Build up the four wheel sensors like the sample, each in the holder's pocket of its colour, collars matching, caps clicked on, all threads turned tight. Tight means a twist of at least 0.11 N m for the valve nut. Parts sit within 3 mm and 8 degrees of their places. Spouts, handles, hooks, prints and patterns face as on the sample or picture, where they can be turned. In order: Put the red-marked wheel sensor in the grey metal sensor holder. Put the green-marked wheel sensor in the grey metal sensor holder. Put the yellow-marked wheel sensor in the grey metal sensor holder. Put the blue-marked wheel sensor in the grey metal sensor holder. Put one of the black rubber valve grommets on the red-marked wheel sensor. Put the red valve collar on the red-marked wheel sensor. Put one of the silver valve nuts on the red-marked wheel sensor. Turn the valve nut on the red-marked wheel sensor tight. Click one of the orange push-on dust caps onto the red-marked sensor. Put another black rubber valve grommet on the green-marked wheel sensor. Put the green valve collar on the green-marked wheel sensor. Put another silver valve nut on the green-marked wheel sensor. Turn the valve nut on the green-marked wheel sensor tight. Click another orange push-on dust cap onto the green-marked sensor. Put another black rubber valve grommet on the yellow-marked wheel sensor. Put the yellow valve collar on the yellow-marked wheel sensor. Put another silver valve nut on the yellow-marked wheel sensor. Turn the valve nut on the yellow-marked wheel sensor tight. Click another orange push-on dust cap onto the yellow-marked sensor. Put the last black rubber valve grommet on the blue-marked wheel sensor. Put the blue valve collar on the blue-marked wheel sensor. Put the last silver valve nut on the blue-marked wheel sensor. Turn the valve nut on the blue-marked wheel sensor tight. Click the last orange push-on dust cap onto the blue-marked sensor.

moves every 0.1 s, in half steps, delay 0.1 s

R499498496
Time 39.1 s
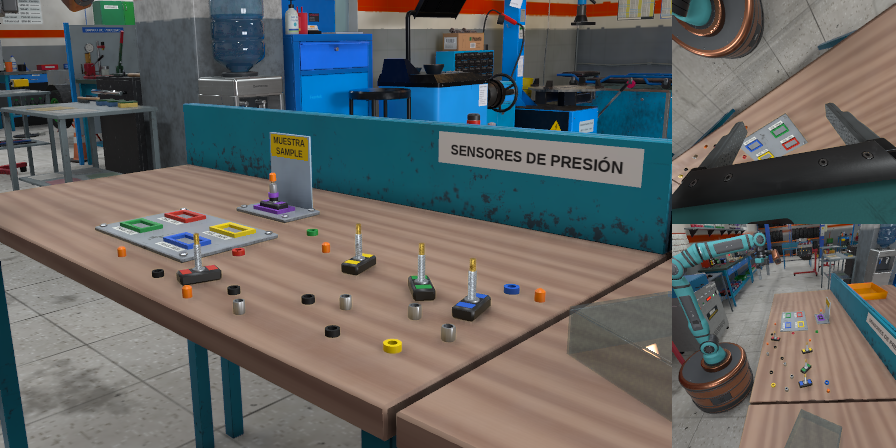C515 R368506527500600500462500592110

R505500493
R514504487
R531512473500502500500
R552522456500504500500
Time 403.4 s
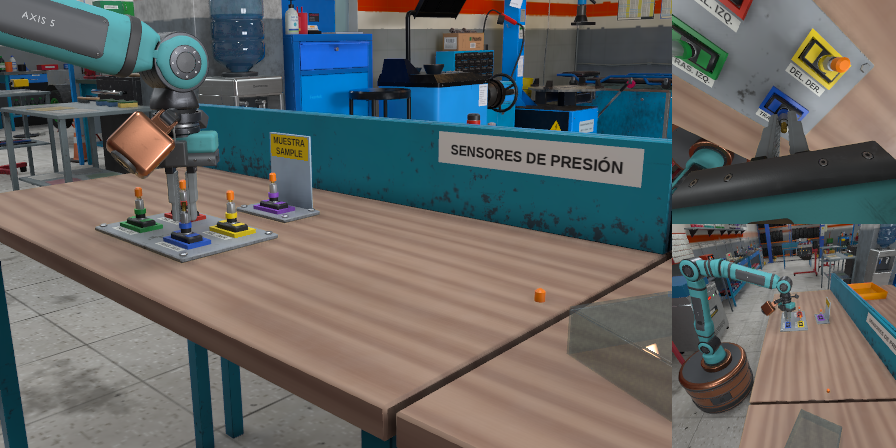C515 R443563505500600500600500503012

hold
hold
R498498498500536500500
R498498498500562500500
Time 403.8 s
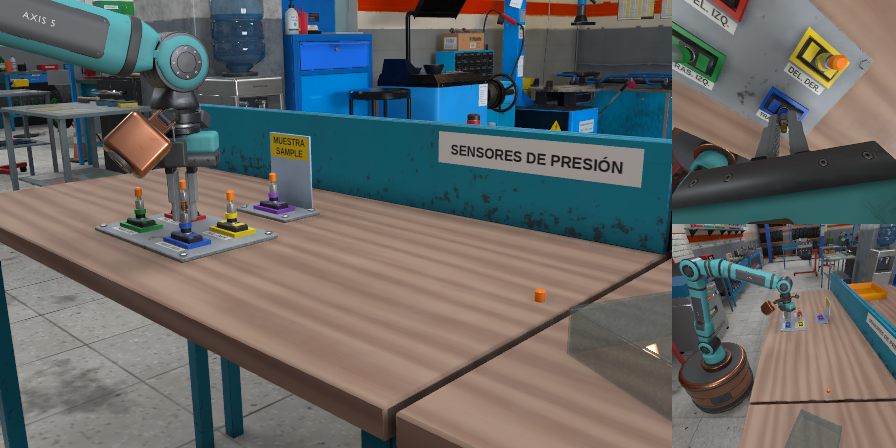C515 R443563505500600500600500501013

R498498498500558500500
hold
R500498498500512500500
hold
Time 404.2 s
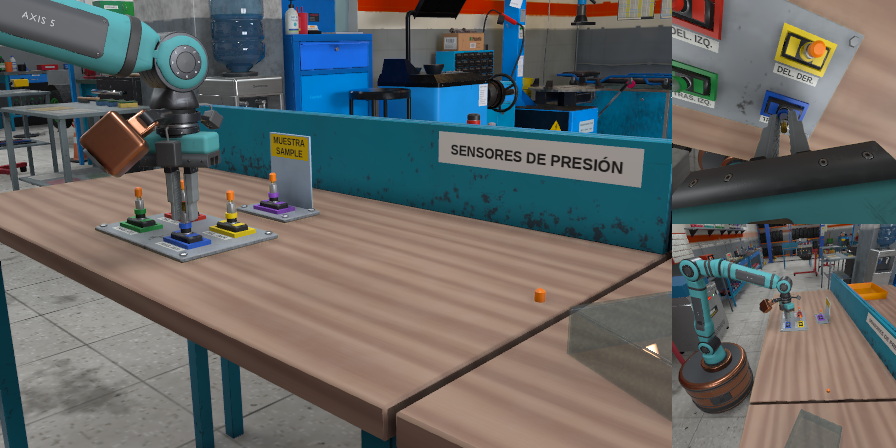C515 R443563505500600500597500474014

hold
R500498498502504500513
hold
hold
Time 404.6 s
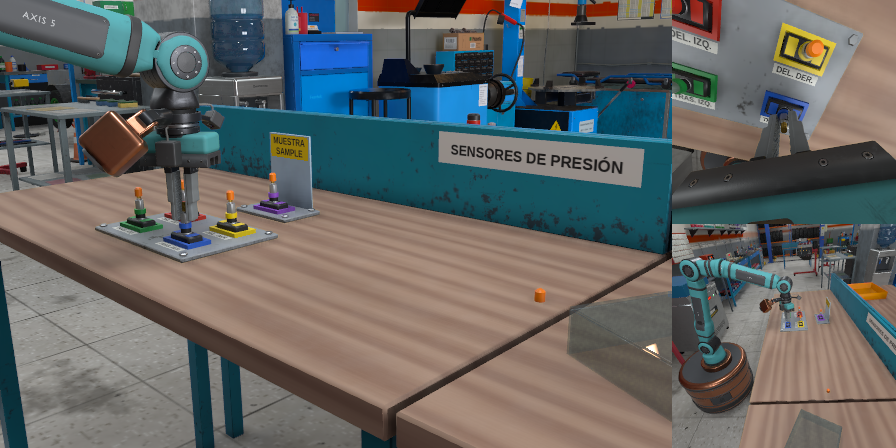C515 R443563505500600500596500473015

hold
R498496498
R498486498
R498470498
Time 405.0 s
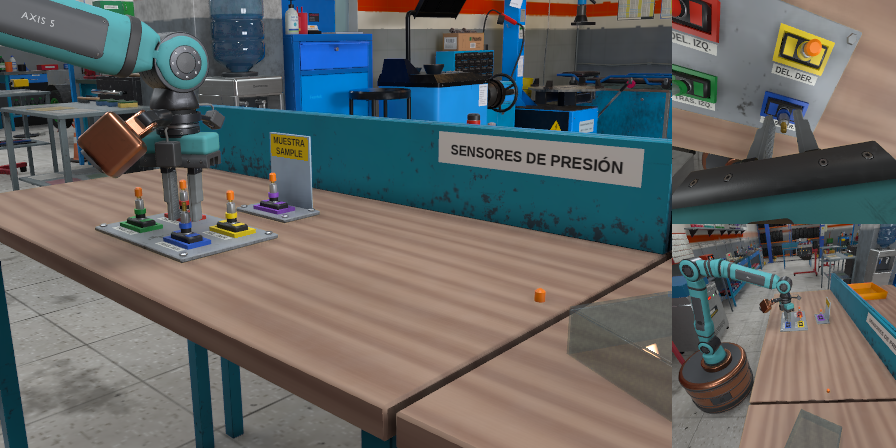C515 R443563505500600500596500472027

R500446498
R503430495
R523430485
R547444472
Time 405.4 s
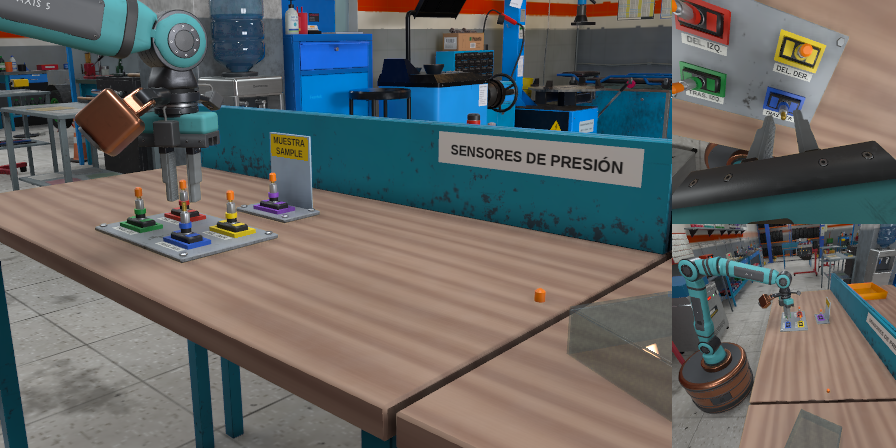C515 R443554504500600500596500472027

R578470455
R600490440
R611504434
R616510431
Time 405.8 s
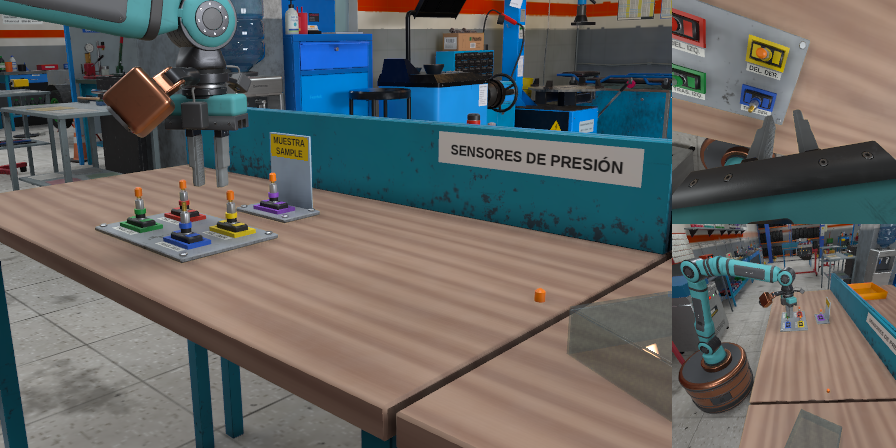C515 R455549498500600501596500472027

R616514431
R616514431
R614514431498498498500
R614514431
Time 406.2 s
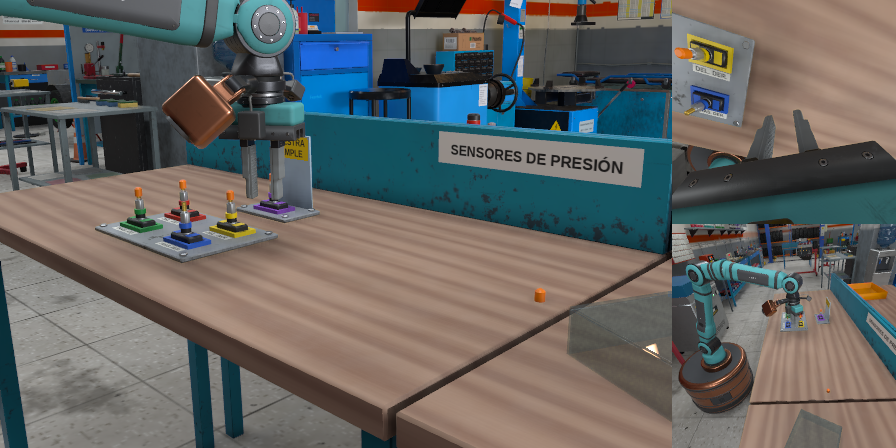C515 R478551485499600501596501472027

R614514431
R617514433
R617514433
R615514433
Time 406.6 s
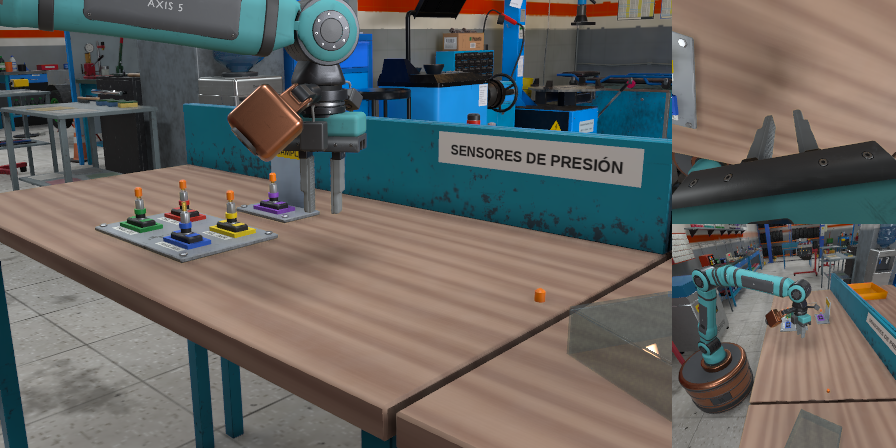C515 R499554473499600500596501473027

R615514433
R615514433
R615514433
R615514433
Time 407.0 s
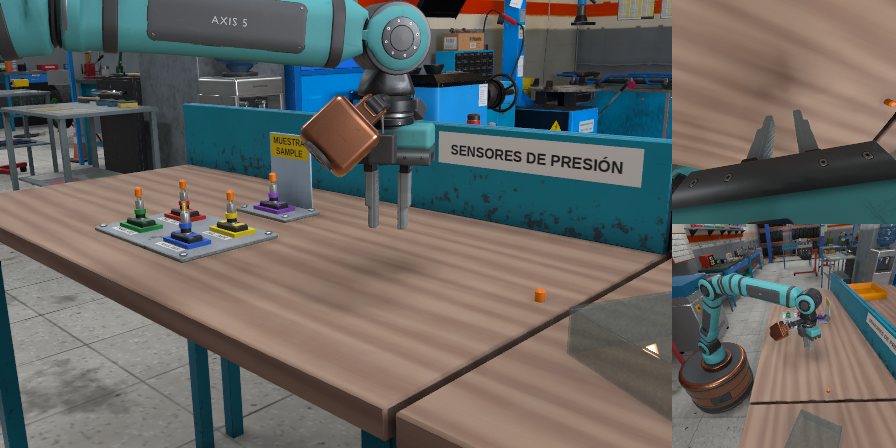C515 R520557462499600500596500473027

R615514433
R615514433
R609514436
R602512440
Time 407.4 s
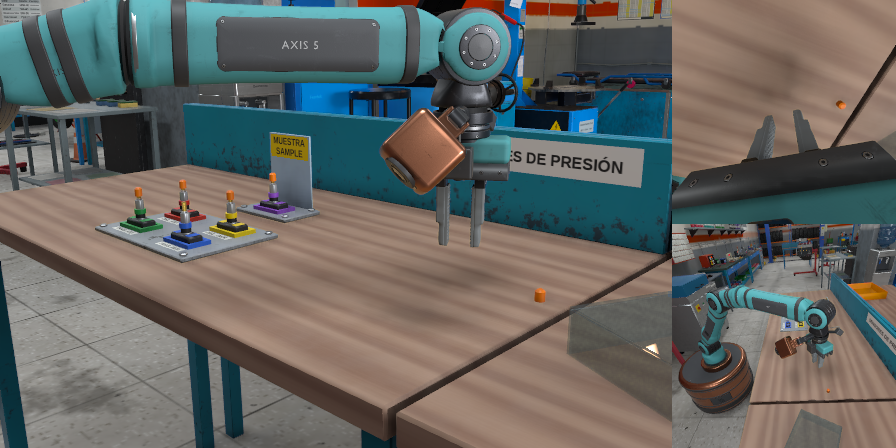C515 R541560450499600500596501473027

R587512449
R571514459
R552514473
R535514480
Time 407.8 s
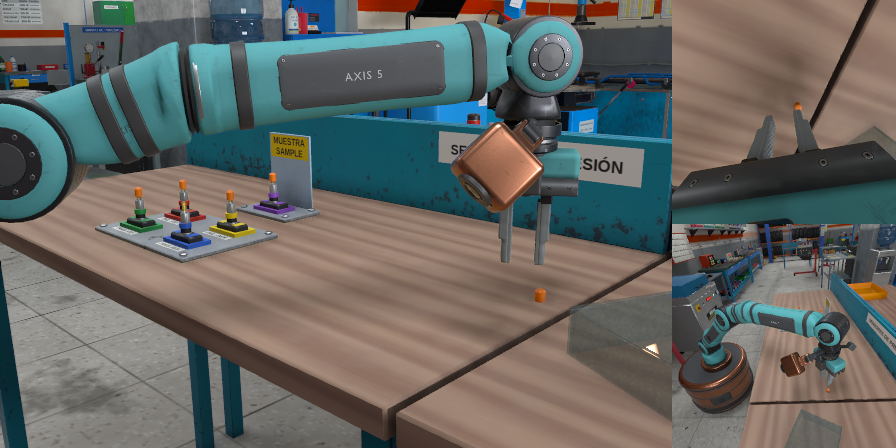C515 R557563442500600500596500473027

R518514488
R507514494
R502506500
hold
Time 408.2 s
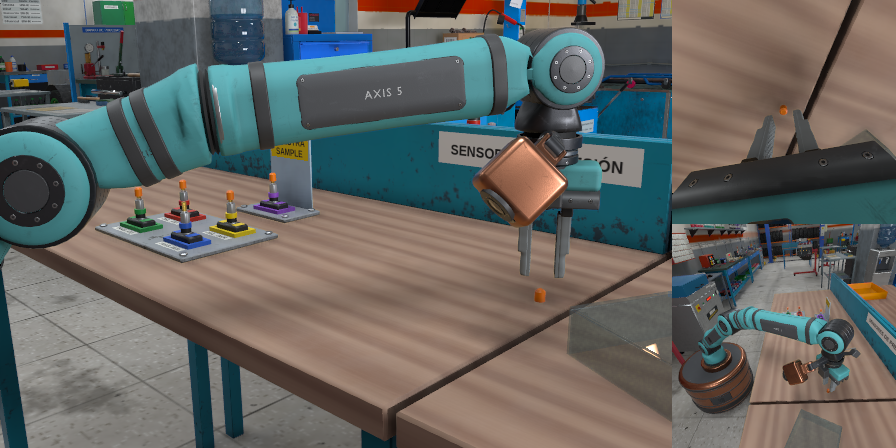C515 R561566439500600500596500473027

hold
R496498501
hold
hold
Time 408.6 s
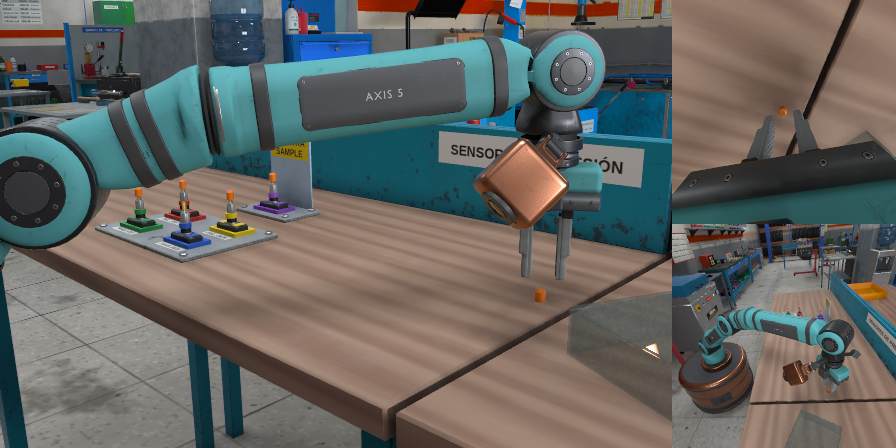C515 R561566439500600500596500473027

hold
hold
hold
R496496503
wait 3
R495504503
R495510503
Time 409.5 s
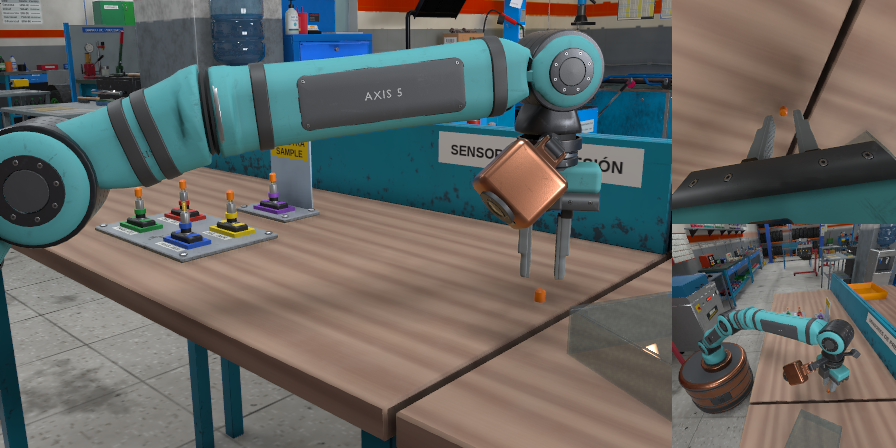C515 R561566440500600500596500473027

R495520503
R496526501
R498526500
R498520500
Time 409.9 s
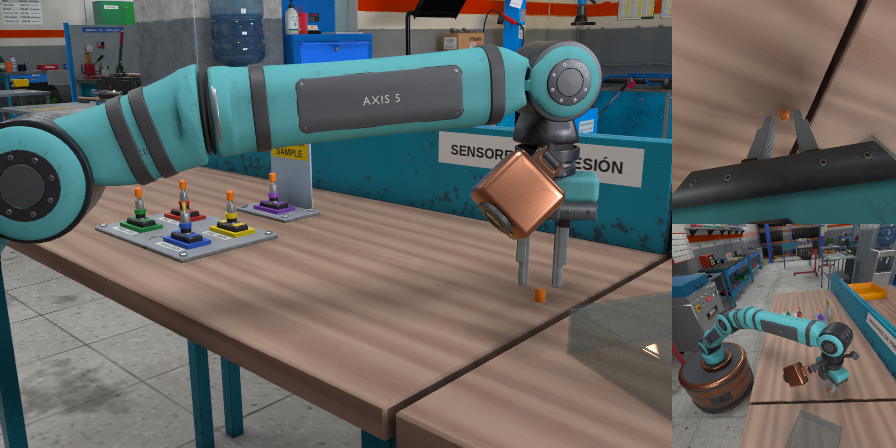C515 R561570440500600500596500473027

R498510500
hold
hold
hold
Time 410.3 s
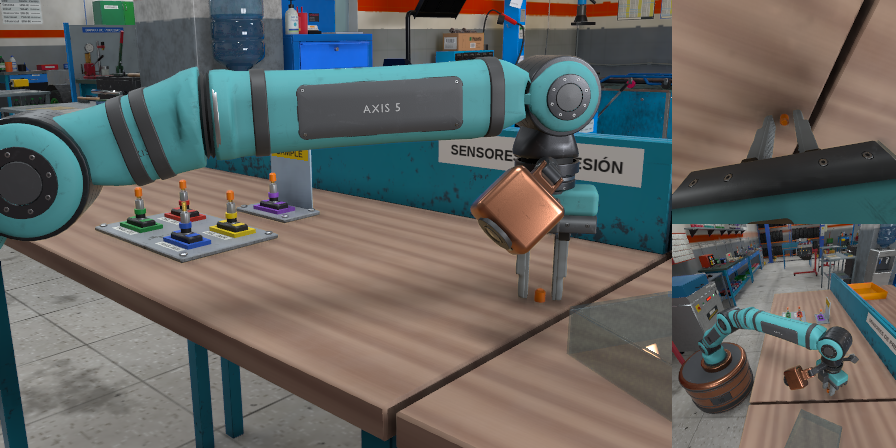C515 R561573440500600500596500473027

R496498501500500500473
hold
hold
R498496500
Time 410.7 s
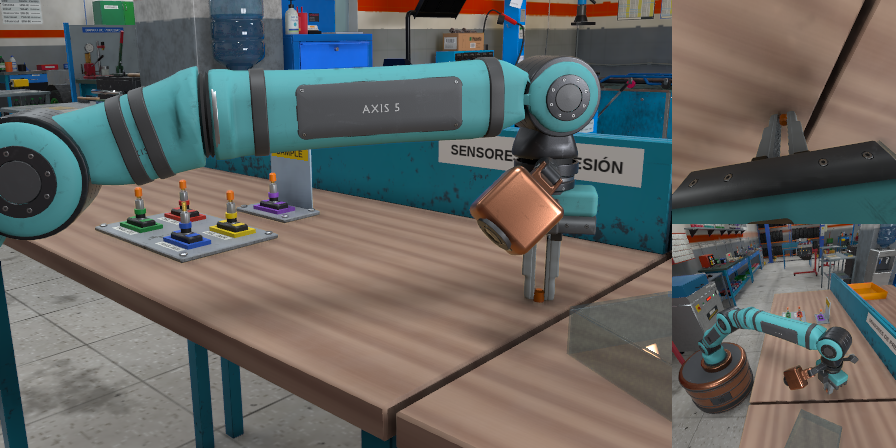C515 R560573440500600500596500473011

R498494500
R496484501
R491472504
R469458517
R443450532
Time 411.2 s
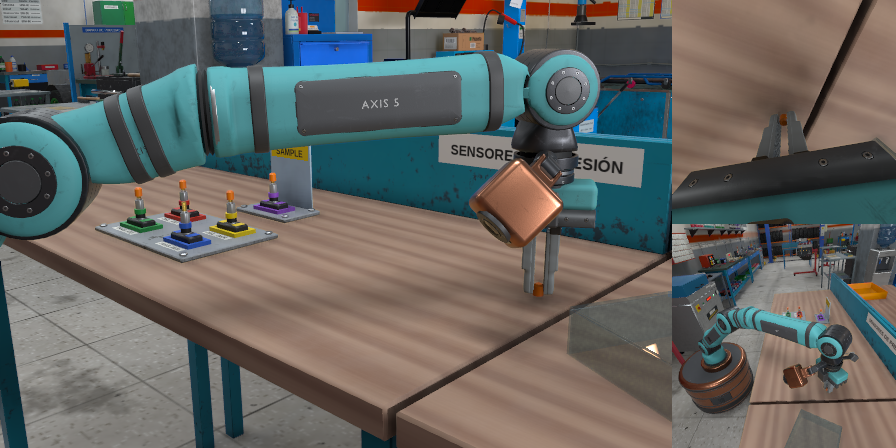C515 R560570440500600500596500473011

R414452549
R396460559
R387472565
R383478567
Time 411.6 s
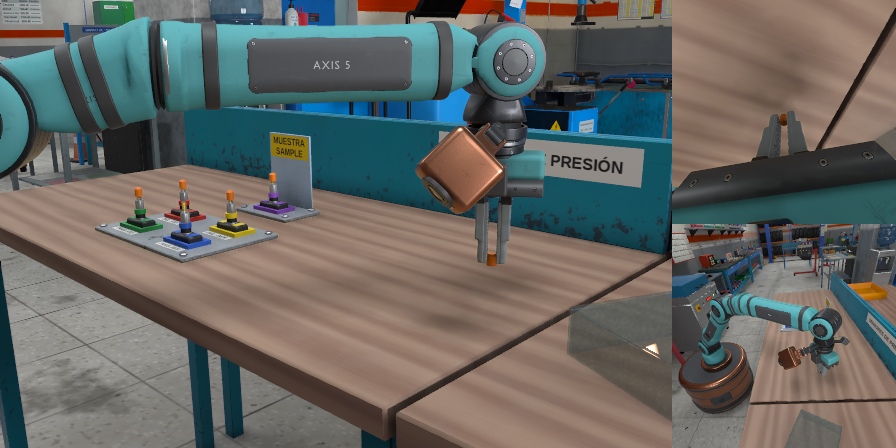C515 R545563448500600500596500473011

R381480566
R381480568
R381480566
R381480568
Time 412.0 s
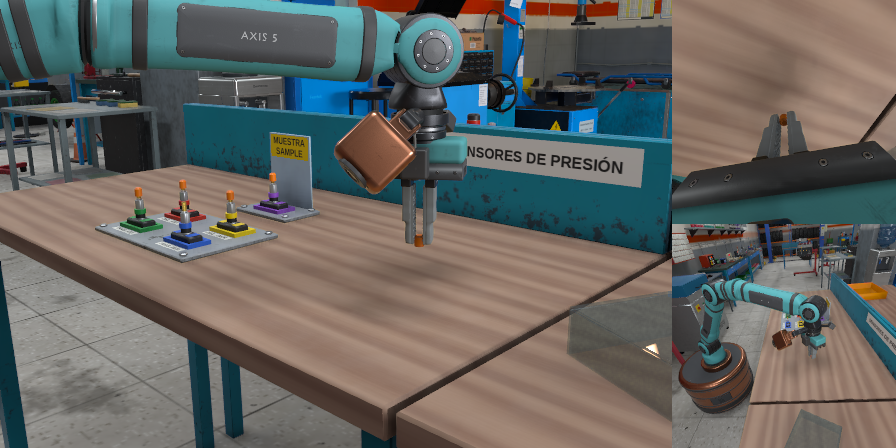C515 R525560460500600500596500473011

R383480565
R383480565
R383480565
R381480566
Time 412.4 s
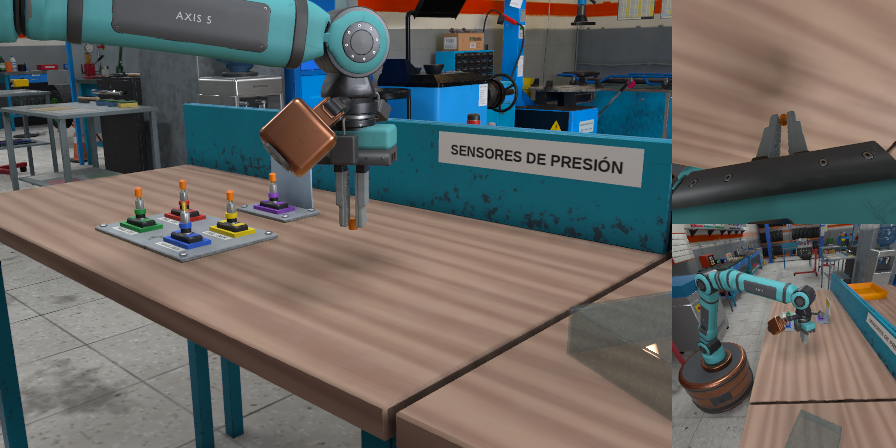C515 R504557471500600500596500473011

R381480566
R383480567
R383480567
R383480565
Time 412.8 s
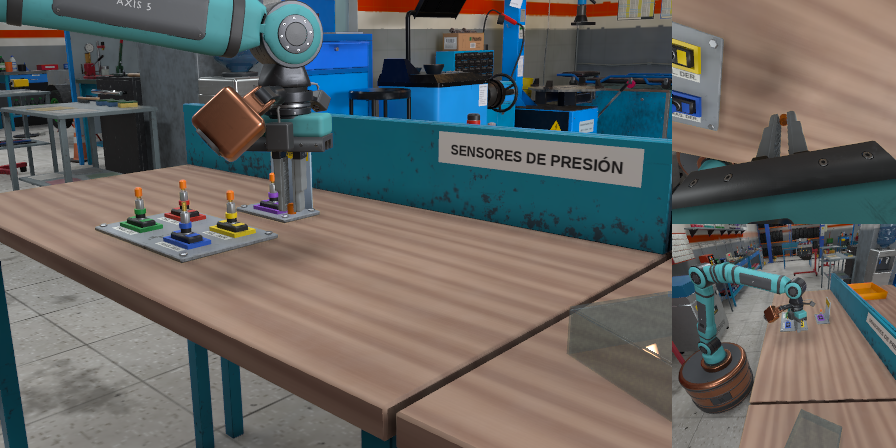C515 R483554483500600499596499473011

R382480563
R384480563
R388480562
R396482559
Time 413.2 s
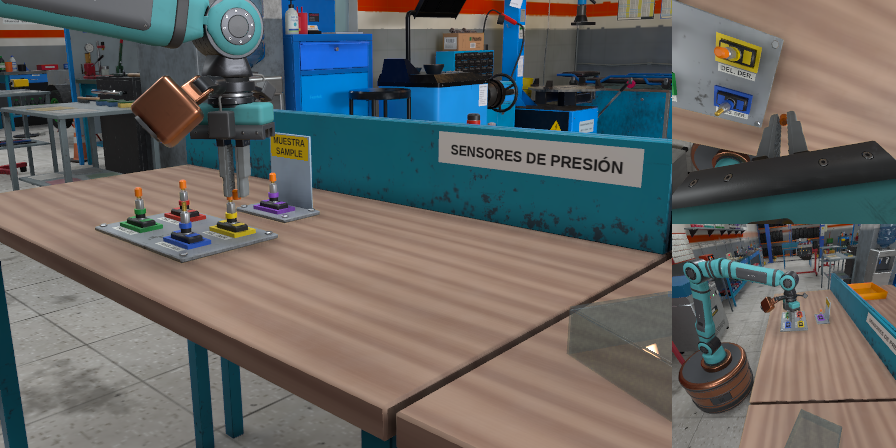C515 R463551494500600499596499473011

R410486549
R425492540
R445500530
R459506521
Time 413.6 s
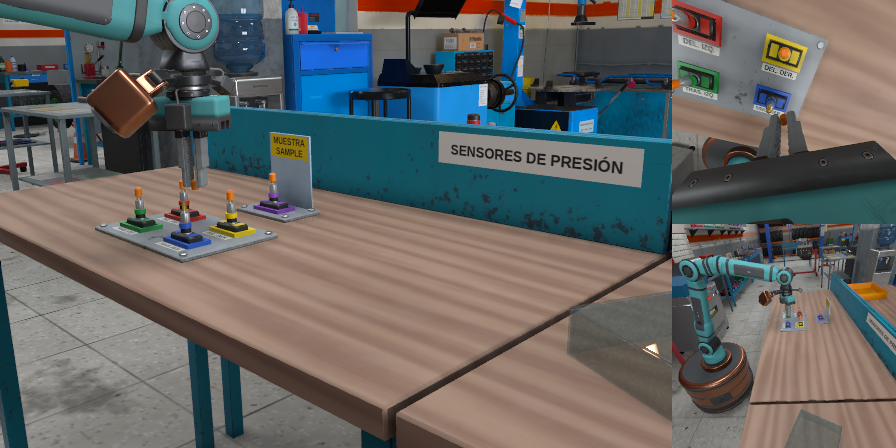C515 R447549503500600499596500473011

R476508511
R487510505
hold
R498504500
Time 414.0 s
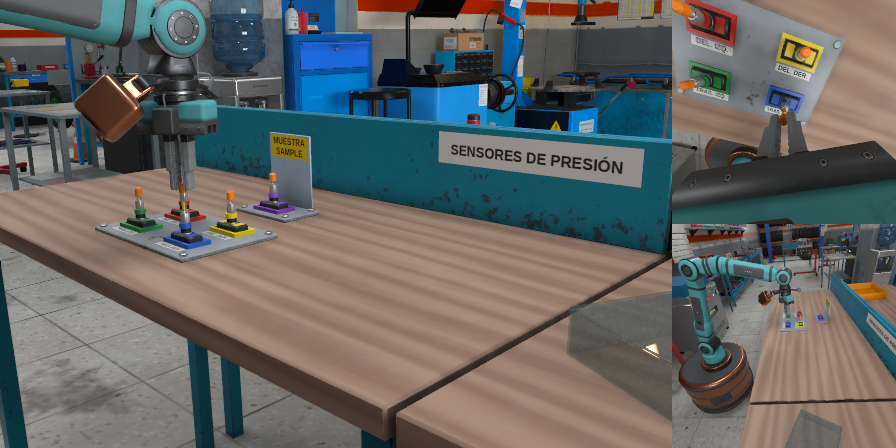C515 R443551505500600500596500473011

hold
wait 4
R499496496
R501498494
hold
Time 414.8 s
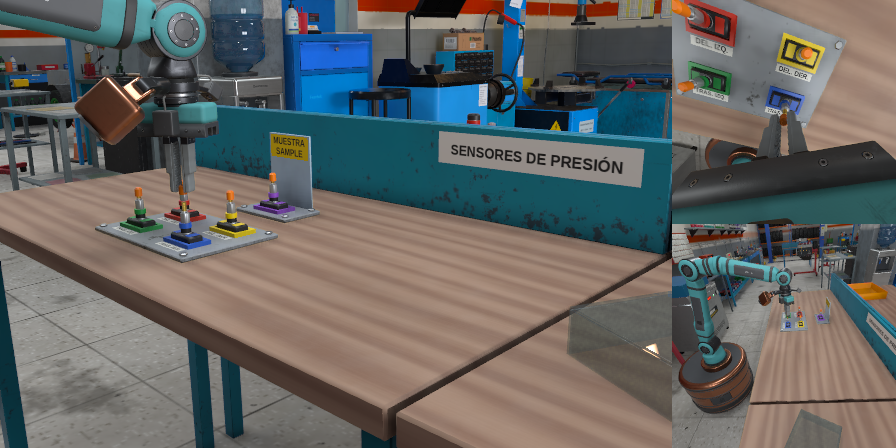C515 R443552505500600500596500473011

hold
hold
R498504498
R498510498
R498518498
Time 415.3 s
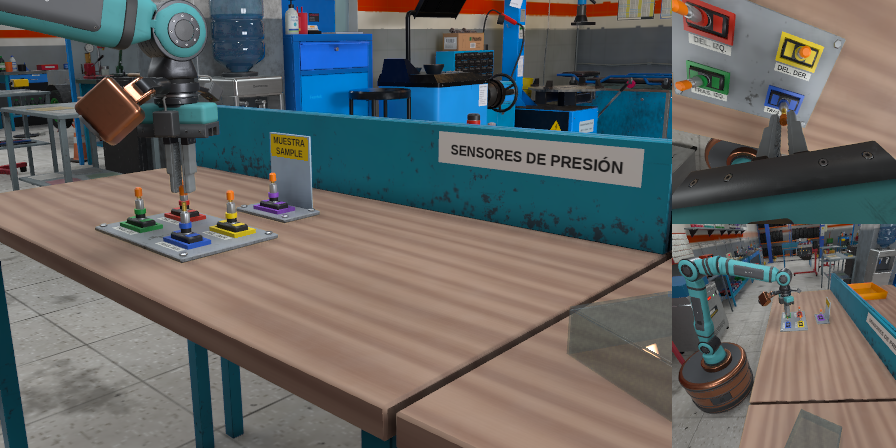C515 R443552505500600500596500473011

R498520498
R498520498
R500520498
R500520498
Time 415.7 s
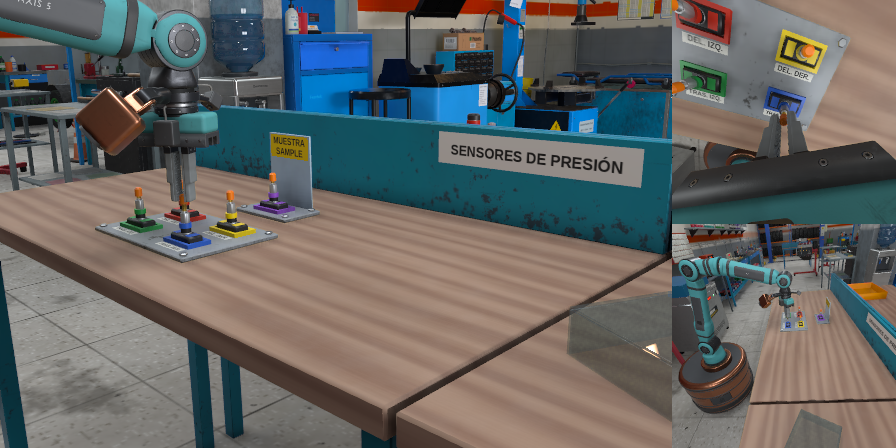C515 R443556505500600500596500473011

R500520498
R498522498
R500526498
hold
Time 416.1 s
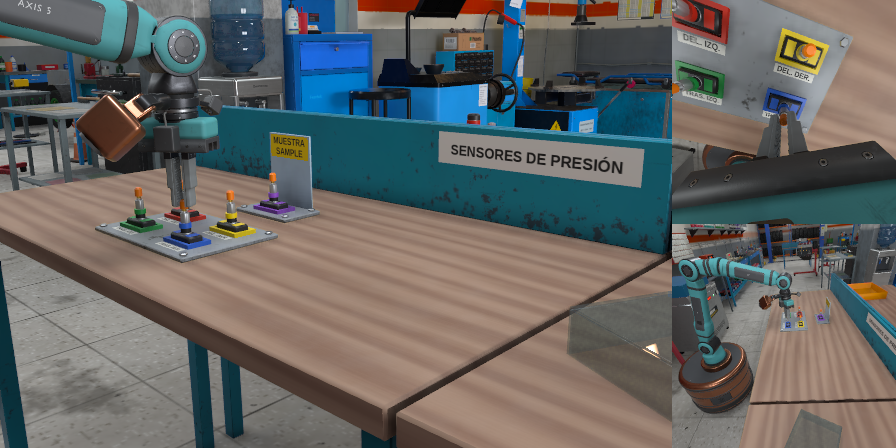C515 R443557505500600500596500473011

R500524498
R498514498
R498502498
R498494498
